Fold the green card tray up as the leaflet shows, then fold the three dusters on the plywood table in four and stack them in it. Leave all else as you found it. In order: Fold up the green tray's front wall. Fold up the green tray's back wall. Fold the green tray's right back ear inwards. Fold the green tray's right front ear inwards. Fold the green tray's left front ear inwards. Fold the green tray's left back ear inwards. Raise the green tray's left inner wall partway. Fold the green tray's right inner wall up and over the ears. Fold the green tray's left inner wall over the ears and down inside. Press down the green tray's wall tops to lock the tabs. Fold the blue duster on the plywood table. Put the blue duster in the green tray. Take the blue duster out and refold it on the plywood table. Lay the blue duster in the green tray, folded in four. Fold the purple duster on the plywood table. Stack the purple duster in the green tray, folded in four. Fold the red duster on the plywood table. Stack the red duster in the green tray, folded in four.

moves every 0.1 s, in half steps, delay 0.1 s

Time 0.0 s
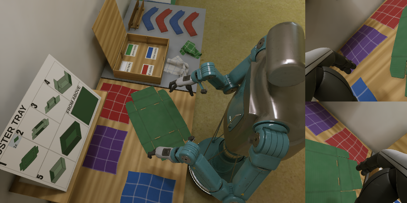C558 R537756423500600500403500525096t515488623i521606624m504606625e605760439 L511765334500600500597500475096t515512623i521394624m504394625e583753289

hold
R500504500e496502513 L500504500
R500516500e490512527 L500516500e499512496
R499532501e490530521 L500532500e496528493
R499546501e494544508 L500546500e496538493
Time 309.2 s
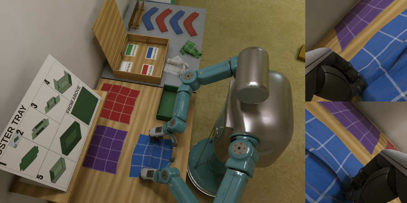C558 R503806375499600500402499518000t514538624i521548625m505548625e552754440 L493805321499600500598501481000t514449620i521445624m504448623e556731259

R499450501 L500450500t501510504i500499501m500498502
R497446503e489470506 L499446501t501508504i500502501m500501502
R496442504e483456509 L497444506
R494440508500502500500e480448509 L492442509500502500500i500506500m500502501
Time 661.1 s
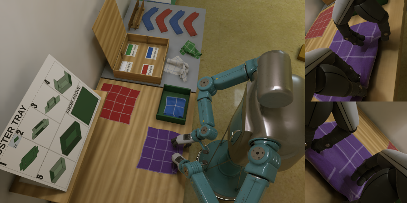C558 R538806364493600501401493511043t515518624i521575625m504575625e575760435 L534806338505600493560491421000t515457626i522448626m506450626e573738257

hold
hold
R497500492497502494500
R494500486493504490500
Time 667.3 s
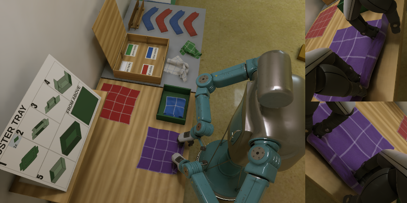C558 R547807367521598495404521520021t515529624i521565625m504565625e573756437 L534806338505600493560491421000t515457626i522448626m506450626e573738257

R506500511
R504500513
R503500511
R504500510
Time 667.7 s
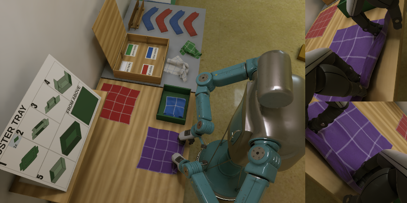C558 R548807370521598495404521520021t515529624i521565625m504565625e573757440 L534806338505600493560491421000t515457626i522448626m506450626e573738257

R506500511
R504500513
R506500511
R506500511
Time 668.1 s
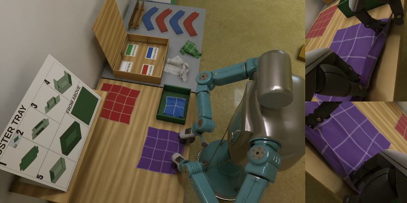C558 R549807372521598495404521520021t515529624i521565625m504565625e573757442 L534806338505600493560491421000t515457626i522448626m506450626e573738257

R504500513
R503500511
hold
R501500501
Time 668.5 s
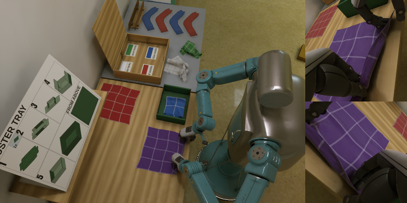C558 R550807374521598495404521520021t515529624i521565625m504565625e574757444 L534806338505600493560491421000t515457626i522448626m506450626e573738257

hold
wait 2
R500500500501500504500
R500502500501500510500
R500502500501500513500
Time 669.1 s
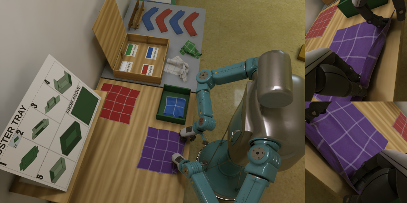C558 R550807375519598496404519520021t515529624i521565625m504565625e574758445 L534806338505600493560491421000t515457626i522448626m506450626e573738257

R500502503503500511500
R499502501503500511500
R500502500503500511500
R501502499503500511500
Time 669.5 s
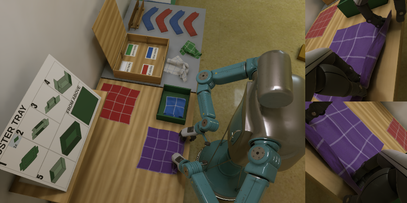C558 R549807375511599497403511520021t515529624i521565625m504565625e574758444 L534806338505600493560491421000t515457626i522448626m506450626e573738257

R500500500503500511500
R500500500
R500500500500500503500
hold
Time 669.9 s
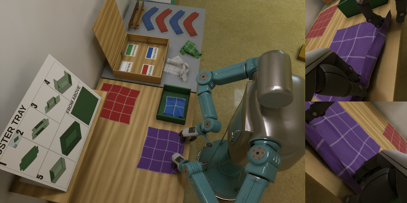C558 R549807375504600499402504520021t515529624i521565625m504565625e574758444 L534806338505600493560491421000t515457626i522448626m506450626e573738257

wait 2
Rt500502500i500497500m500497500
Rt500505500i500495500m500495500
Ri500495500m500495500
Rt500504500i500494500m500494500
